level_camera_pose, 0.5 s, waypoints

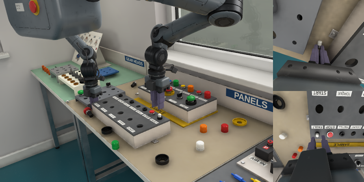R 41 474 1005, -4 100 0, -69 -3 72, 22. L -274 584 1272, 0 100 0, 74 0 -67, 8. Base. Camera 601, -4 37 93, 100 10 0
R510618501496600500431497572022 L431646568500600500574500433008 B500500500

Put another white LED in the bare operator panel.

R507605513464593507421466550027 L437624565515599497558488419000
